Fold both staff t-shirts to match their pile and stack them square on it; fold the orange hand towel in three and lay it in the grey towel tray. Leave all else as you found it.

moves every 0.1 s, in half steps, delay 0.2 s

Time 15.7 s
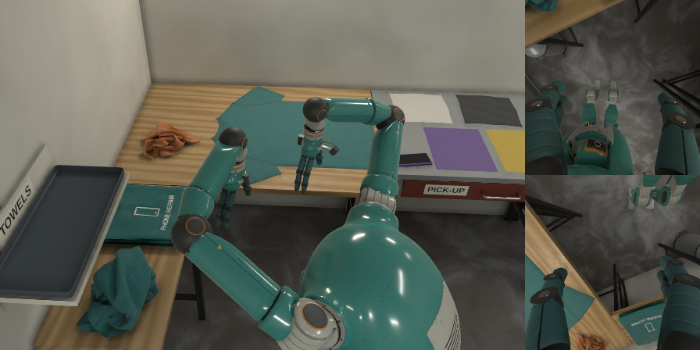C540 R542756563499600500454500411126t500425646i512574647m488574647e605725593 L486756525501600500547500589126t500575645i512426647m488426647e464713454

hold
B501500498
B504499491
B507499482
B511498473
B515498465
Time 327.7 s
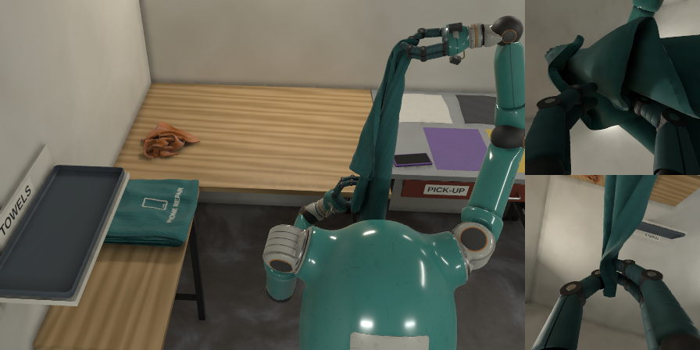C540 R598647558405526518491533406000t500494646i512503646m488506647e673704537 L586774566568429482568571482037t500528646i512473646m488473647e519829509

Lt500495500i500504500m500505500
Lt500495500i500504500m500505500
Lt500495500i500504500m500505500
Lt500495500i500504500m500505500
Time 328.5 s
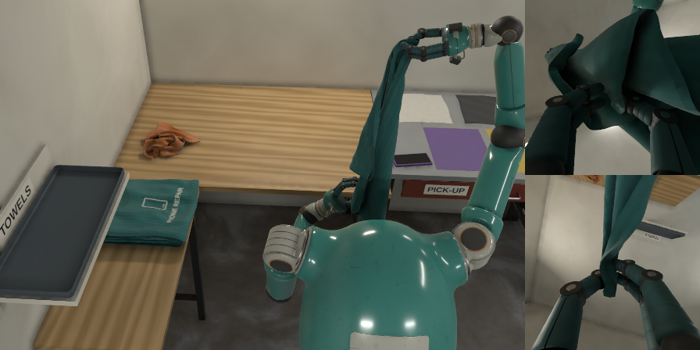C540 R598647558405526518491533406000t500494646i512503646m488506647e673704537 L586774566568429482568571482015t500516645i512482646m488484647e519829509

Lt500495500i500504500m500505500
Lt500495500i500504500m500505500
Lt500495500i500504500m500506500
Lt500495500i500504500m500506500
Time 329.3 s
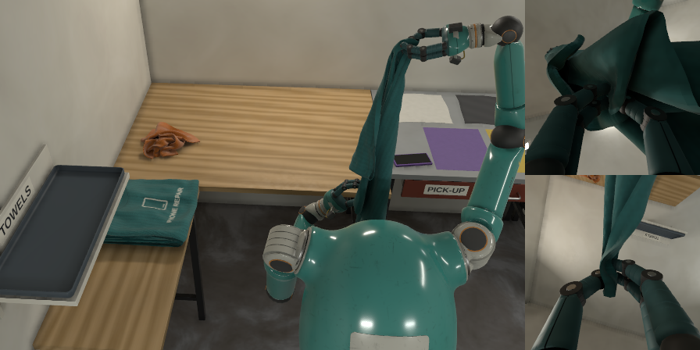C540 R598647558405526518491533406000t500494646i512503646m488506647e673704537 L586774566568429482568571482000t500507646i512490647m488493648e519829509

Lt500498499i500506500m500504498
Li500506500
Li500507499
Lt500490496i500506497m500509496
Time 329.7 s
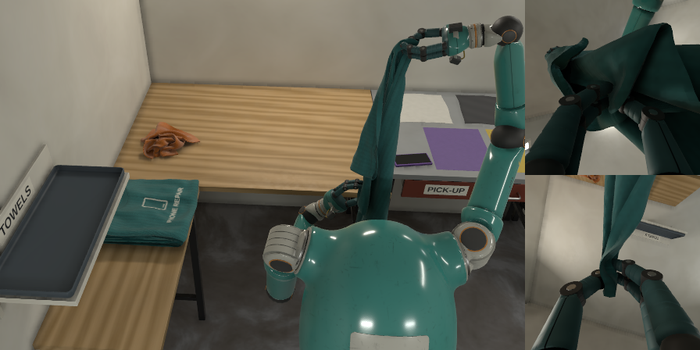C540 R598647558405526518491533406000t500494646i512503646m488506647e673704537 L586774566568429482568571482000t500508647i512494648m488494648e519829509

Lt500480490i500512493m500516493
Lt500472484i500519489m500522488
Lt500472482i500520488m500524487
Lt500473483i500520489
hold
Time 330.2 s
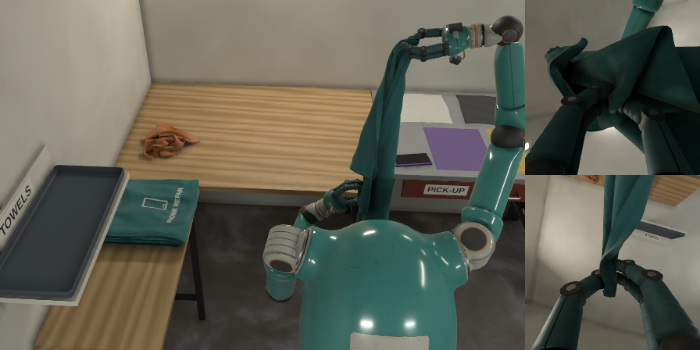C540 R598647558405526518491533406000t500494646i512503646m488506647e673704537 L586774566568429482568571482000t500505646i512495647m488495648e519829509

hold
hold
hold
hold
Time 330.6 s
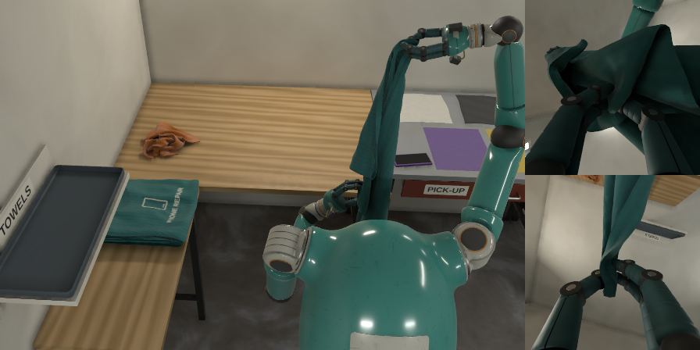C540 R598647558405526518491533406000t500494646i512503646m488506647e673704537 L586774566568429482568571482000t500505646i512495647m488495647e519829509

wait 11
R502500501497504501500 L492500504503494502500
R505502503496508499500 L487498508507488507500
R507504504494508501500 L485498509511486509500
R507504504494508501500 L485498509511486509500
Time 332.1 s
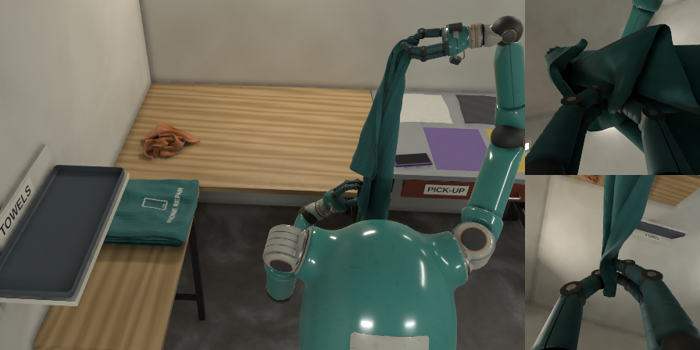C540 R599647558406526520488531406000t500494646i512503646m488506647e673703536 L584774567571431483567573487000t500505646i512495647m488495647e518829509

R508504506493510500500 L482496510509486511500
R508504506493510500500 L481494511509484511500
R509506504493510500500 L482494510512484510500
R509506504492512502500 L481494511512484510500
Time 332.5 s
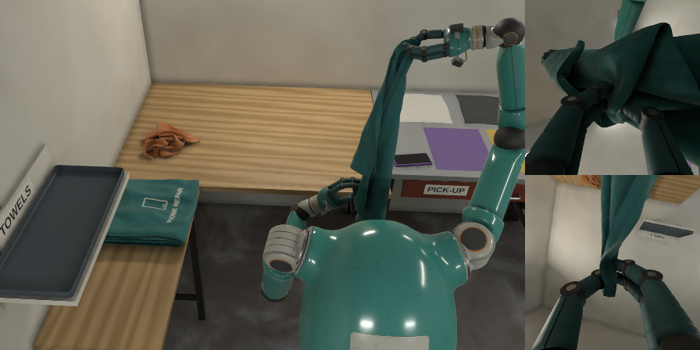C540 R600648559407527525482527405000t500494646i512503646m488506647e675704535 L581773569577438485563578498000t500505646i512495647m488496647e513828509

R511506505492512502500 L481494511511482512500m500522488
R510508507492512502500 L479494510513482513500
R510508507492512502500 L478492512513482513500e465494503
R511508505490512501500 L478490512514480512500e465492503
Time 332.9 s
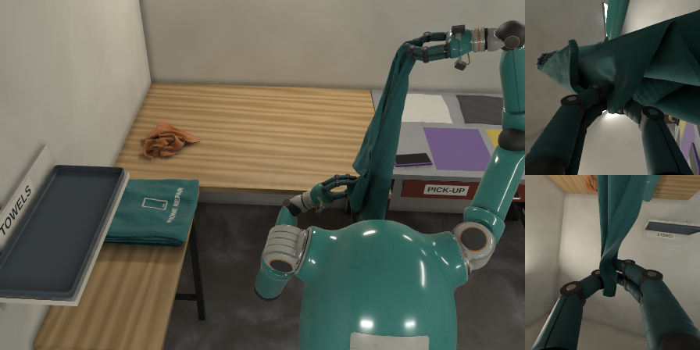C540 R602649561409527531474521406000t500494646i512503646m488506647e678704534 L577772572584446491555583512000t500505646i512495647m488496647e507827509

R513510506490514501500 L476490511516480513500e468494498
R516510505492514502500 L477490509514480514500e471492497
R514512507490514501500 L477490509514478514500e469492496
R514510507490514501500 L476488511514478514500
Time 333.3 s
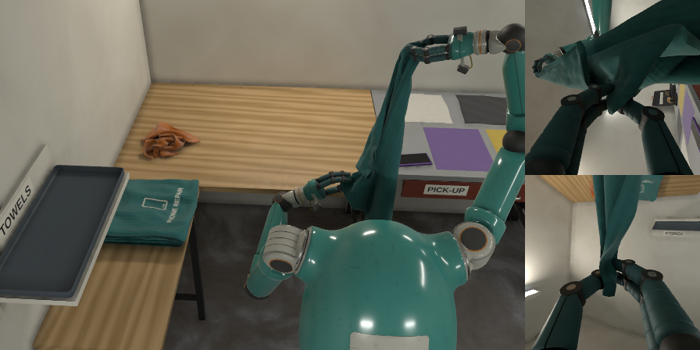C540 R605651562412529538465514408000t500494646i512503646m488506647e681705532 L572770574589455498543585529000t500504645i512495647m488496647e500826510

R514512507490514501500 L473488511514478514500
R517512507490514501500 L475486510514478514500
R519514508490516501500 L476486508516478515500
R517514507489516502500 L476486508516478515500
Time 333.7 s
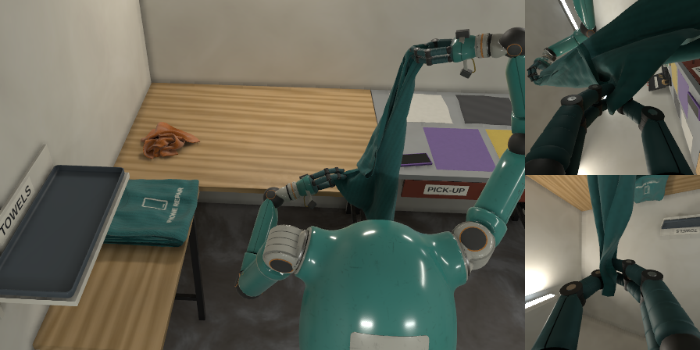C540 R609654564417532546454506412000t500494646i512503646m488506647e684705530 L567768577594466510526585546000t500504645i512495647m488496647e493824509

R516514508485516505500 L474488507518480517500
R519514508483518508500 L473486508520482518500
R521516509482520510500 L473482508520484520500
R523518508480522513500 L473480508519486522500
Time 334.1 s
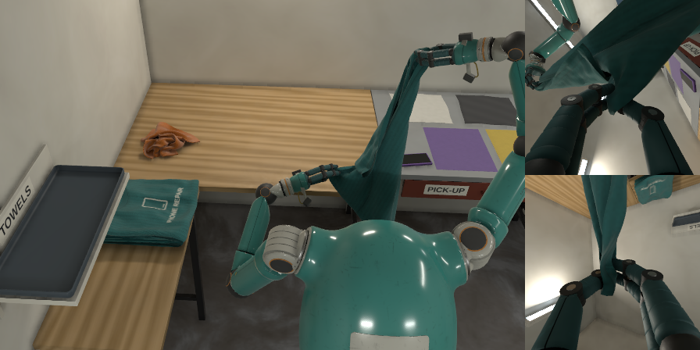C540 R613657566422534552443495418000t500494646i512504646m488506647e687706528 L561765579595476520507580559000t500504645i512495647m488495647e486821508

R524520507478522515500 L474480507521488523500
R526520508478522515500 L473478508521490523500t500476485
R525522509478522515500e524508478 L471478507521490523500
R525522509478522515500 L471476507522488522500
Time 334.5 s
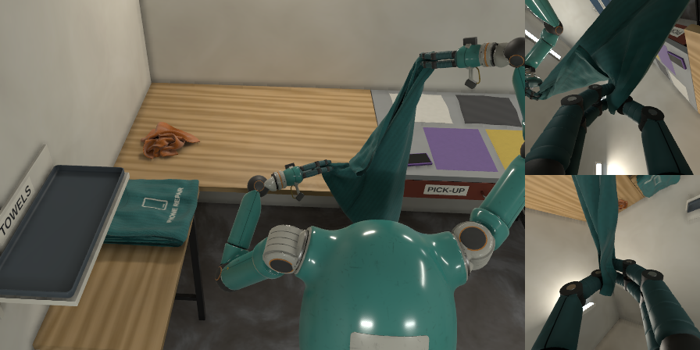C540 R618662568428535559432477431000t500494646i512504646m488506647e692708525 L556761581596489527488570570000t500503645i512495647m488495647e477814511

R528522509478522515500 L472474506522488522500
R528524509478522515500 L473472504521488523500
R528526509477524513500 L475474505519488522500
R528526509477522513500 L475472505520488520500
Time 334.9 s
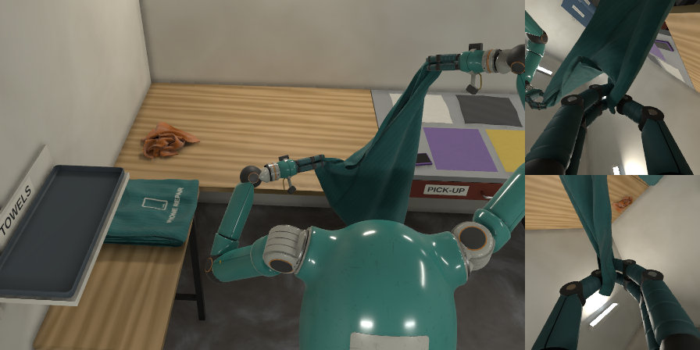C540 R623666570433537564426461445000t500494646i512504646m488506647e697710520 L550757582594499533473557578000t500503645i512496647m488495647e470807514

R528528509478522515500 L473470504522488522500
R528528509478522515500 L475470505521488523500
R526528508478522515500 L477472506519488522500
R523528508478522515500 L478470505519490522500
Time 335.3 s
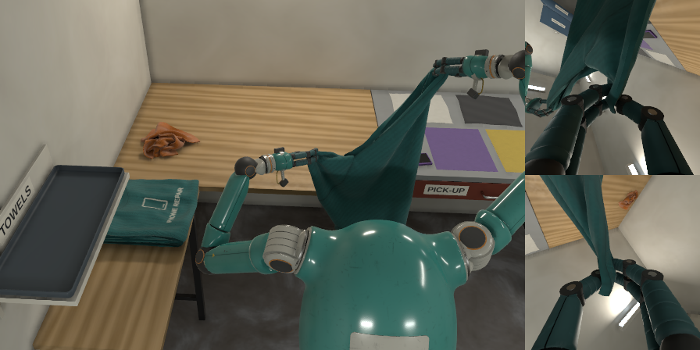C540 R629672572440542568423445466000t500494646i512504646m488506647e700712517 L544751583590509542458539582000t500503645i512496647m488495647e463799516

R521530509478522515500 L479470503519490522500
R521530509481522514500 L478470505519490522500
R519532508483522515500 L479470503516494520500
R519532508483522515500 L481468504511496519500
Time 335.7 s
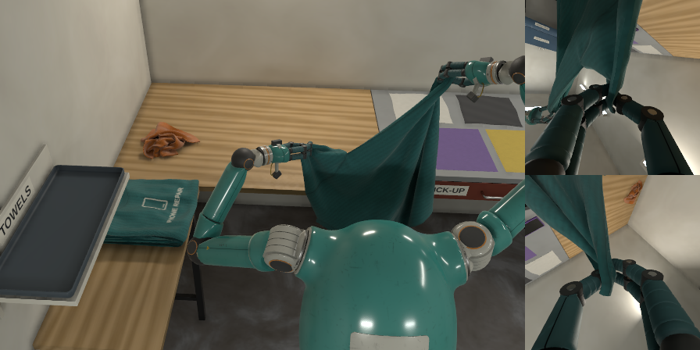C540 R634678574447546571426433488000t500494646i512504646m488506647e703714514 L540745584584517551446520582000t500502645i512496647m488495647e458790517

R517532507483522515500 L482466505510498518500
R517534507486522514500 L482466505511498519500
R517534507486520514500 L483466503511498519500
R517534507486520514500 L483466503510498518500
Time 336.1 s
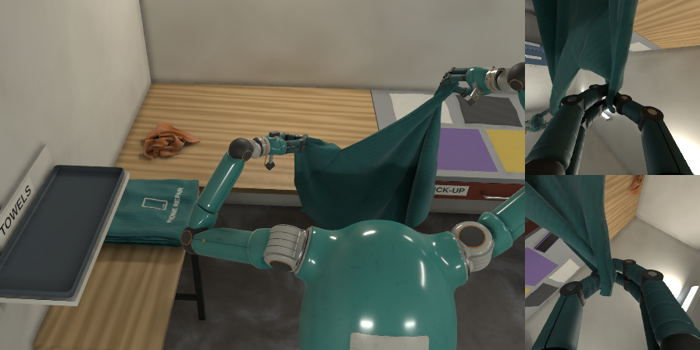C540 R638686576453550573434425509000t500494646i512504646m488506647e706716510 L535738585580524555443504582000t500502644i512496647m488496647e454780520

R514536507487520513500e512504479 L484466502510498518500
R514536507487520513500 L486464503510496518500
R513534506487520513500 L486464503508496517500
R513536506487518513500 L486466503508498517500
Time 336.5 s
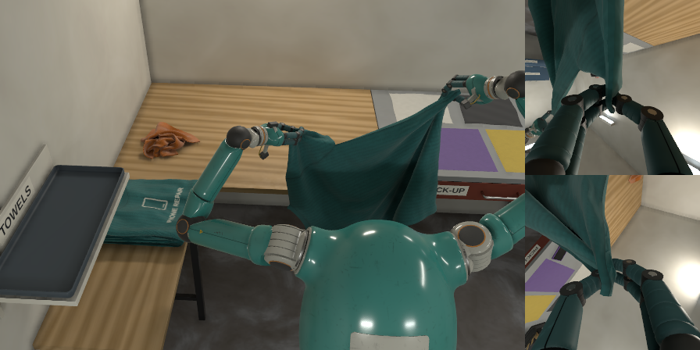C540 R642694578460553575446420528000t500494646i512504646m488506647e709718506 L531730586574532559442488580000t500502644i512496647m488496647e452769521

R513536506487518513500 L486468503508498517500
R511534505488518511500 L489466502509498515500
R511532505489516509500 L489466502507498514500
R511532505489516509500 L489468502507498514500
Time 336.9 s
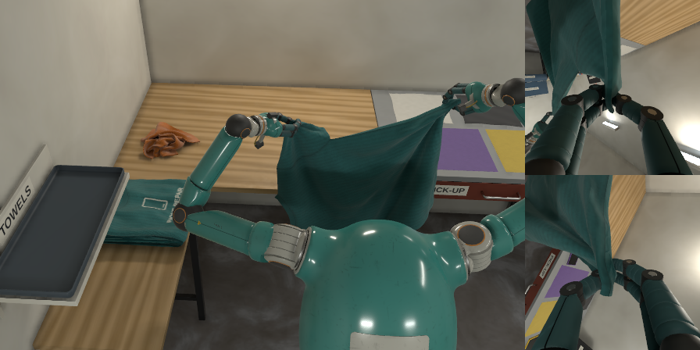C540 R645702579465557575459419542000t500494646i512504647m488506647e710720503 L529723587569537562442476578000t500502644i512496646m488496647e451759522

R511532505491516511500 L489470502507498514500
R509530504491514511500 L490472501508498513500
R508530503489512509500 L492472502507498512500
R507526504490512508500 L493474500505498511500
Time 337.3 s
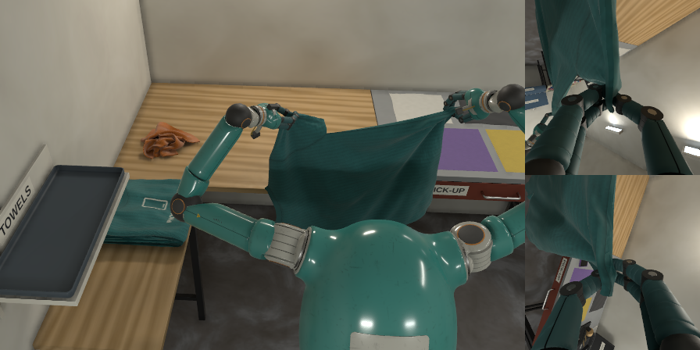C540 R647709581469560574470420552000t500494646i512504647m488506647e711721501 L526716587564540565444466576000t500502644i512496646m488496647e450751522

R505516503494508506500 L496484499503500507500
hold
hold
hold
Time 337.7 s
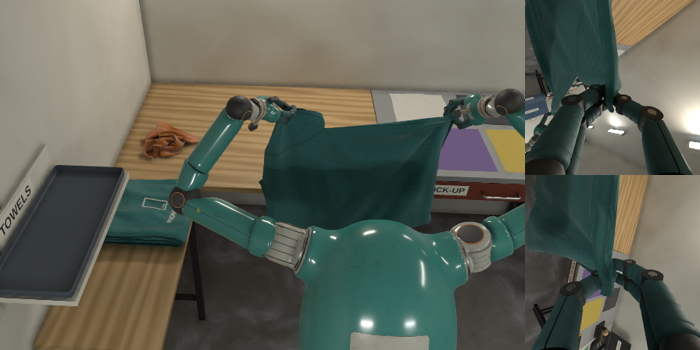C540 R648713581471562573477422557000t500494646i512504647m488506647e712721500 L525713588562542566446462575000t500502644i512496646m488496647e450746522

hold
hold
hold
hold
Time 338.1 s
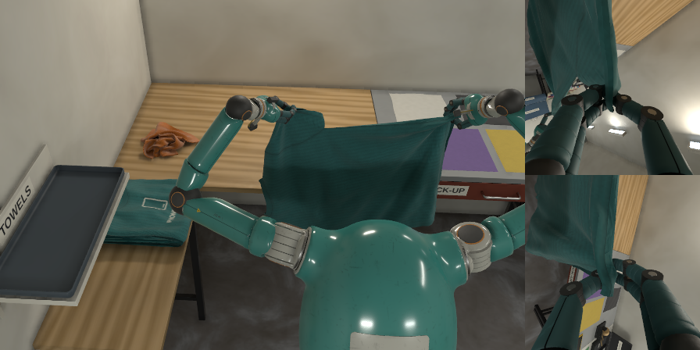C540 R648713581471562573477422557000t500494646i512504647m488506647e712721500 L525713588562542566446462575000t500502644i512496646m488496647e450747522

hold
R498510499500502500500 L499504502504502508500
R498522499500504500500 L498508503508506513500
R500528500498504499500 L498510503511510517500
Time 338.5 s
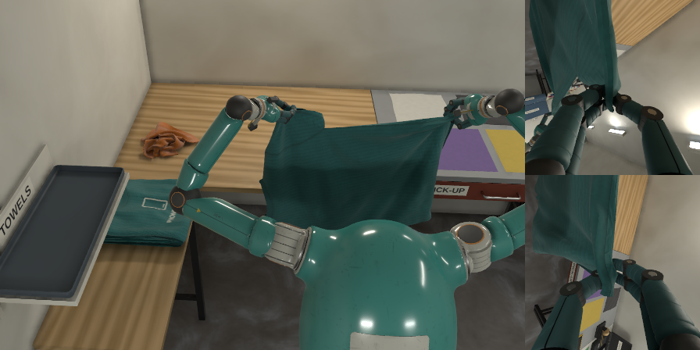C540 R648713581471562573477421558000t500494646i512504647m488506647e712721500 L525713588562543566447460575000t500502644i512496646m488496647e450747522

R500530500497506498500 L498512503510510518500
R497532501497506501500 L498512503511510519500
R497536501497506501500 L498512503513512520500
R498538499497506498500 L498514503515512522500
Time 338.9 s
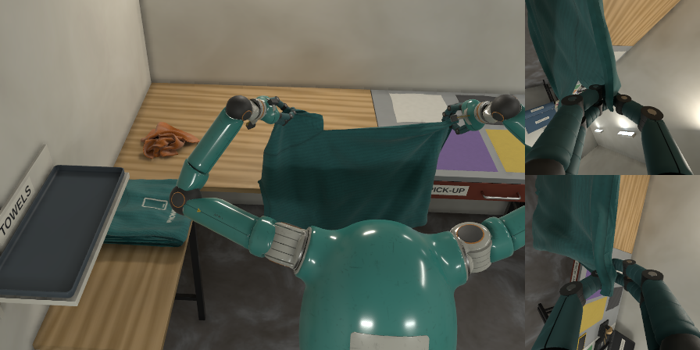C540 R648720581474563573479422560000t500494646i512504647m488506647e713722499 L525716589561545565458448575000t500502644i512496646m488496647e451747523

R497538498497506498500 L498516503515512524500
R497540501497508501500 L498516503515514524500
R497542501497508501500 L498516503515514524500
R498544499496508499500 L497518505514514526500
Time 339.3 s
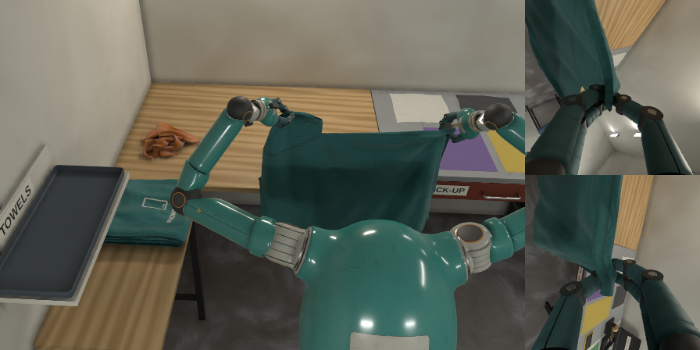C540 R647727581478565573481424562000t500494646i512504647m488506647e713723498 L524719589559548564473436572000t500502644i512496646m488496647e451748523

R497544498496508499500 L497518505516514527500
R497542501497508498500 L497516505517514525500
R497542501497508498500 L498516503515514524500
R496540499496506499500 L498516503513512523500
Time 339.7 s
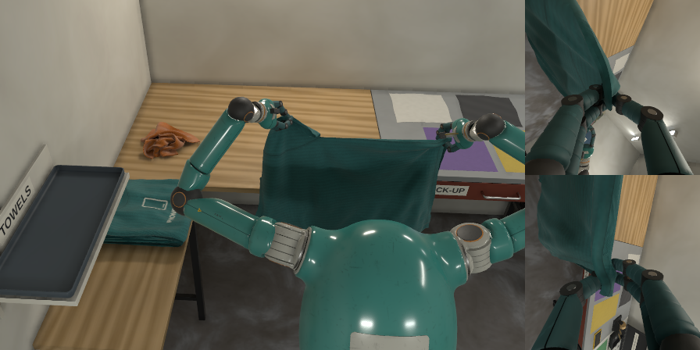C540 R647737581482567572485425565000t500494646i512504647m488506647e714724498 L524723590557552564494425566000t500502644i512496646m488496647e451749524

R496540499497506501500 L499516504513512523500
R498538499498506499500 L498514506513512523500
R498536499497506498500e498498503 L498514503515512522500
R498534499496506499500e497502508 L498512503513512520500
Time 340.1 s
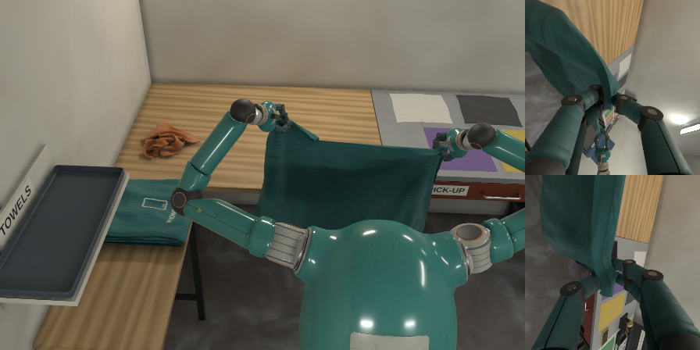C540 R646745582486568572488427567000t500494646i512504647m488506647e714726499 L523726591554555564513420558000t500502644i512496646m488496647e451749524

R498530499497506501500e497504508 L498512503511510519500
R500528500498506499500 L498510503511508517500
R498522499498504499500 L499510502508508513500
R498514499 L500504500504506508500
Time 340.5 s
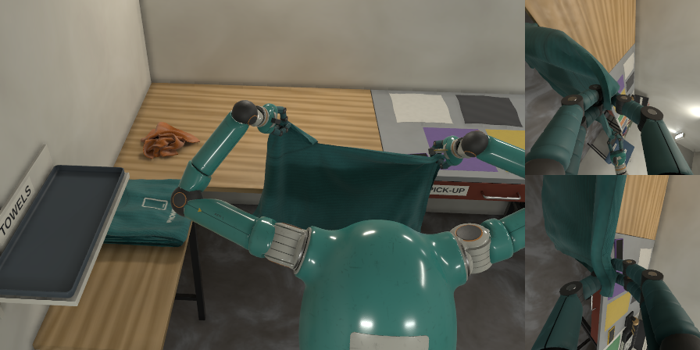C540 R646753582491570571490429569000t500494646i512504647m488506647e713726500 L523730592550557565531418548000t500502644i512496646m488496647e451750524

R500506500 L500500500502502504500
hold
hold
hold
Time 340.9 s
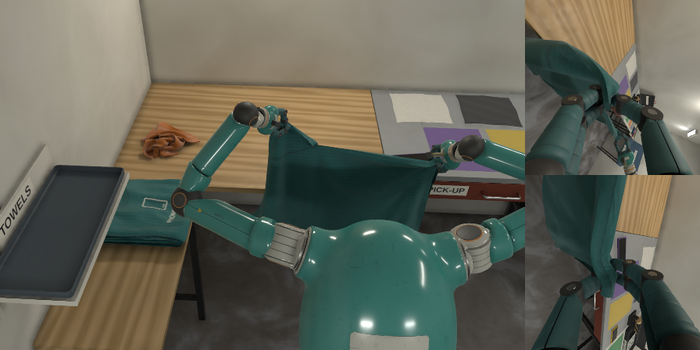C540 R646755582491571570491429570000t500494646i512504647m488506647e713727501 L523730592550557565535418545000t500501644i512496646m488496647e451750524

B501501500
B503507500
B506514500
B509522501
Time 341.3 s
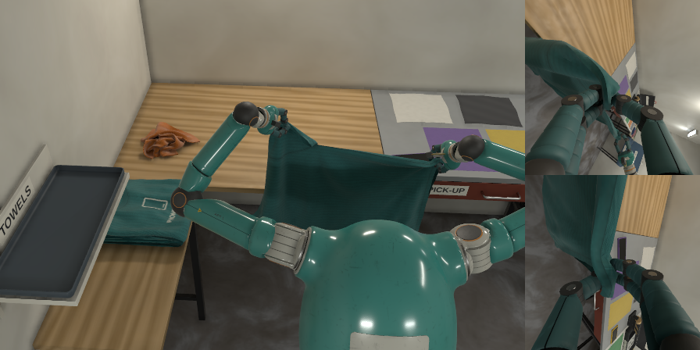C540 R646755582491571570491429570000t500494646i512504647m488506647e712727501 L523730592550557565536418545000t500501644i512496646m488496648e450750524

B511528501
B513531501
B513531501
B512528501
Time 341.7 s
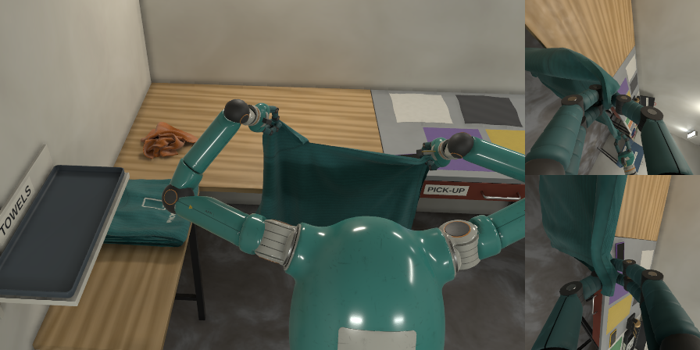C540 R636755586491571570491429570000t500494646i512504647m488506647e701727507 L512730597550557565535418545000t500501644i512496646m488496648e439750529

B510522501
B507515501
L504498498 B503507500
hold
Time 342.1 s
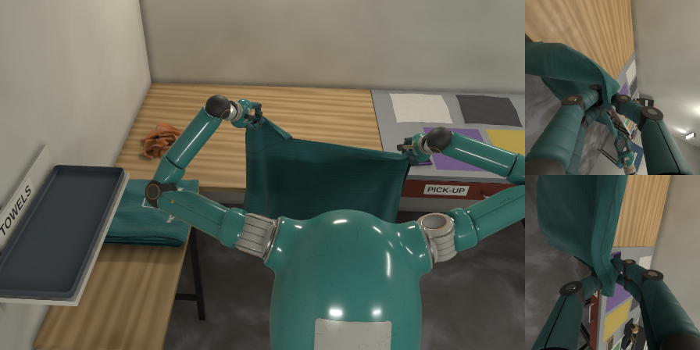C540 R623755593491571570490429570000t500494646i512504647m488506647e692727512 L500730603550557565535418545000t500501644i512496647m488496648e429750534

hold
hold
hold
hold
